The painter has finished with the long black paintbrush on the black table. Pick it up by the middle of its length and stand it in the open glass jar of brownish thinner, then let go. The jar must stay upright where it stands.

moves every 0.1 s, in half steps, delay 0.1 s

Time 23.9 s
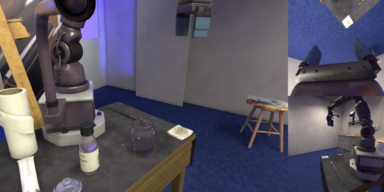C521 R535507388500600500476500597094e463454411

hold
R497504505
R490510512
R482522529500504500500
R471536543500510500500
R464548557500516500500
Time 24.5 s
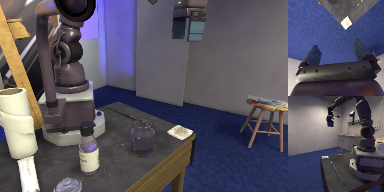C521 R532511393500600500478500597094e461453412

R457556565500522500500
R456558567500526500500
R456560567500528500497
R454560568500528500500
R454560568500526500492
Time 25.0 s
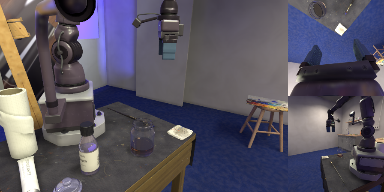C521 R520527411500600500500500600091e452450417

R456562567502526502500
R457564565502526502490
R457564565500526500500
R457566563500528500488
R457568563500528500500
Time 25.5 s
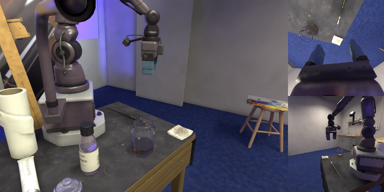C521 R508544429500600500525500597063e449449420

R458568561500528500491
R460570558502526500500
R461574556502526500495
R462578551500528500500
R465582547500528500500
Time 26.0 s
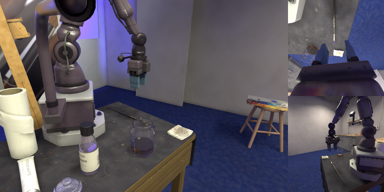C521 R497564445500600500548500588047e458452426

R471586537502524500500
R477588528502520502500
R487576515500512500500
R493556506500506500500
R496534501
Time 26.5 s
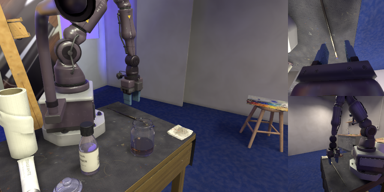C521 R491586452500600500563500578047e475463441

R500518500
hold
hold
R500500500
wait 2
R500502500
R495508495
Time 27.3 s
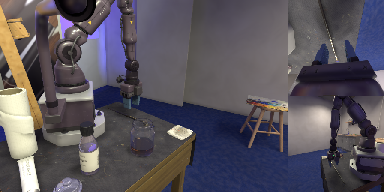C521 R491590452500600500563500577047e479467444

R490516490500500500488
R484530485
R482542486500500500484
R488542490
R495536497
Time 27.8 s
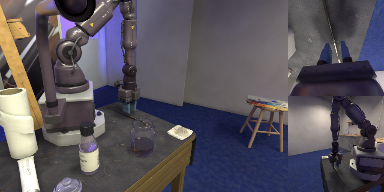C521 R488596450500600500563500577028e484472447

R500524500
R500514500
hold
R500502500
R500500500500500500472
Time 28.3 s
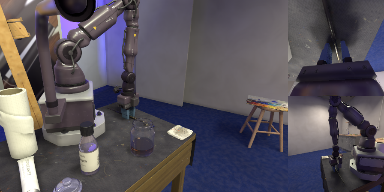C521 R487602449500600500563500577028e488478450

hold
hold
hold
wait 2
R500490500
R502478502
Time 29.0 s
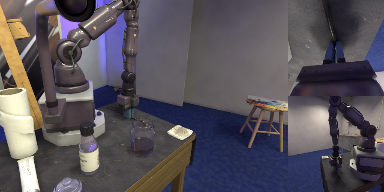C521 R487602449500600500563500577007e488478450

R506460501500498502500
R510444498503494503500
R513434493508486510500
R515430486512480516500
R518434480512476518500
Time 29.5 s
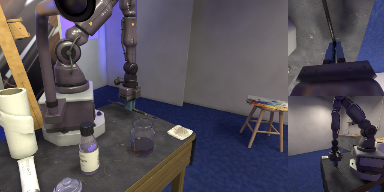C521 R489590449496600503559500581007e482467438

R519440475513472520500
R518444471511472522500
R517446467509474523500
R515448466509474523500e486496448
R514450462510472524500
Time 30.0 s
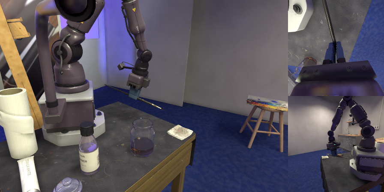C521 R494573441476597510538500592007e477461414

R513452458508472525500
R511454457505472523500
R510454453503472524500
R507456451503474524500
R505458450501474524500
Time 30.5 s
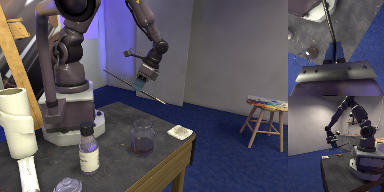C521 R497560430453588506513500599007e475461405

R504458446499472525500
R502458444499472525500
R500460445497474525500
R499462443495474524500
R497462441495474524500
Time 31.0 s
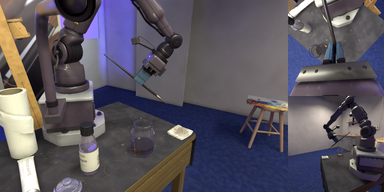C521 R498548415435575492488500599007e475462403

R495464440495474524500
R494466438493472524500
R492468436491472523500e499504488
R489470435491474523500
R486474436491474523500
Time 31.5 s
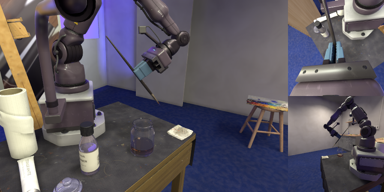C521 R497538398424558470464500593007e476463401

R483480434488472521500
R480488431489476517500
R478496431491482514500
R482502447494488508500
R487508468
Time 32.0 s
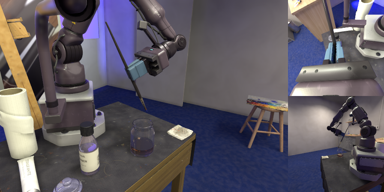C521 R492534380424541449444500583007e474462398

R493506487500498500500
hold
R500500500
hold
R500502500
R502512500
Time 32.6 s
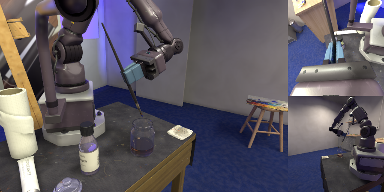C521 R490535375425540447442500581007e473462397

R502528500
R507548503
R510564508498500502500
R512572510e551552478
R514574509e547554479
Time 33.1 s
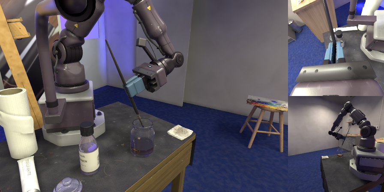C521 R491547376425538447442500582007e480468395

R515568511e542550486
R515560511
R512550508
R510538506
R507526505
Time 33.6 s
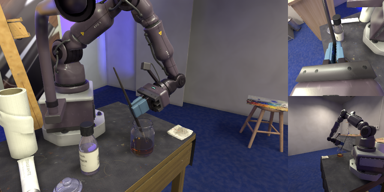C521 R495563379425538447442500582007e491481392

R505516503
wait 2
R500500500
hold
R500500500500500500533
hold
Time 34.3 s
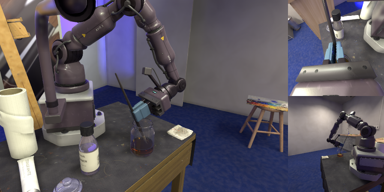C521 R496566379425538446442500581007e494484392

hold
hold
R500500502500500500511
R505496505
R512490510500500500509
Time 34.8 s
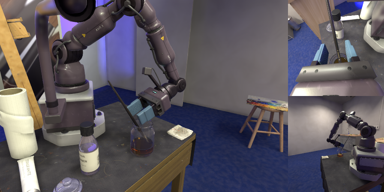C521 R496566380425538446442500581051e494484392

R524478517
R534468523500500500521
R539456528
R541446530500500500513
R539438526e493472541
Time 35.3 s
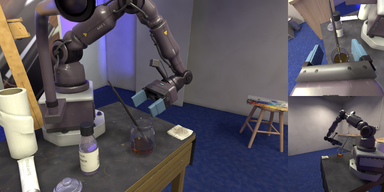C521 R503559385425539447442500582081e494482396

R531434522e491464553
R524436517e488466546
R517444513e487474536
R512462508e489482525
R507476505e494488518
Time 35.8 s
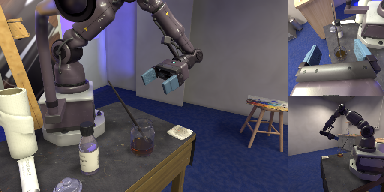C521 R511542390425539447442500581094e491474407

R502488502
hold
hold
hold
hold
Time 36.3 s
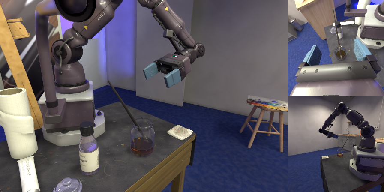C521 R512539391425539447442500582094e490473409

hold
hold
hold
hold
hold
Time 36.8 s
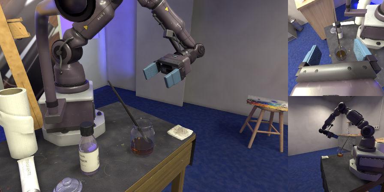C521 R512539391425539447442500581094e490473409

done
